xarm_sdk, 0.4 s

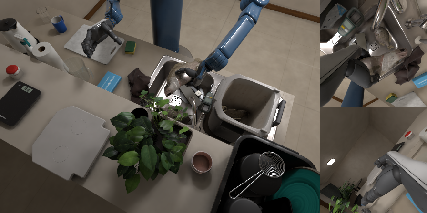R 504 -570 497, 100 8 4, 7 -99 9, 136, tips 21 -15 175, 30 148 177, 6 149 178, -18 150 173, -40 147 146. L 670 -208 284, -67 -62 -41, -30 -27 91, 40, tips 23 -44 174, 29 -107 178, 6 -105 178, -18 -104 172, -39 -114 155. Camera 1258 -505 1242, -41 12 -91, 32 95 -2
right.set_servo_cartesian([504.3, -570.0, 497.3, 65.7, -84.2, 118.6])
right.set_gripper_position(850)
right.move_thumb(21.3, -15.5, 175.3)
right.move_index(29.9, 148.4, 177.0)
right.move_middle(5.6, 149.1, 178.0)
right.move_ring(-17.8, 149.7, 172.7)
right.move_little(-39.9, 147.0, 145.9)
left.set_servo_cartesian([670.0, -208.4, 284.5, 113.9, -0.1, -47.5])
left.set_gripper_position(250)
left.move_thumb(23.4, -44.3, 174.0)
left.move_index(29.2, -106.5, 178.1)
left.move_middle(5.6, -104.9, 178.1)
left.move_ring(-18.2, -103.8, 172.4)
left.move_little(-38.9, -114.0, 155.2)

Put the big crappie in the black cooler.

right.set_servo_cartesian([503.7, -569.3, 497.8, 65.3, -84.0, 119.0])
right.move_thumb(21.2, -15.5, 175.3)
left.set_servo_cartesian([669.3, -206.4, 287.8, 114.0, -0.2, -47.5])
left.set_gripper_position(156)
left.move_thumb(23.0, -66.2, 166.1)
left.move_index(28.9, -86.7, 174.1)
left.move_middle(5.7, -94.5, 175.0)
left.move_ring(-17.9, -102.0, 171.9)
left.move_little(-38.9, -113.7, 155.2)
